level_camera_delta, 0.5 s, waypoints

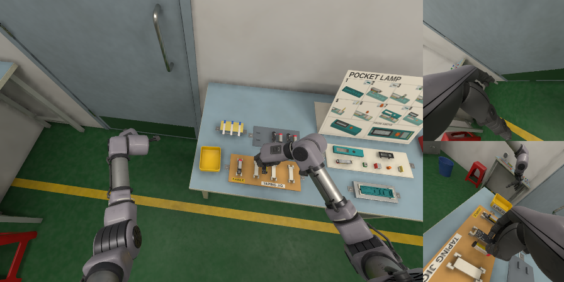R 221 757 240, 0 100 0, -99 0 14, 13, tips 15 32 124, 22 60 125, 5 60 125, -12 43 56, -28 40 51. L -356 811 357, -20 98 -3, 60 10 -79, 96, tips 15 12 123, 26 -105 124, 5 -106 125, -16 -106 122, -40 -102 103. Base. Camera 1644, 0 91 42, 100 0 0

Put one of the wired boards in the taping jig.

R487529499500500500487t501511497i499493498m500495498r500500500l500499500 L500500500500500500500 B500500500
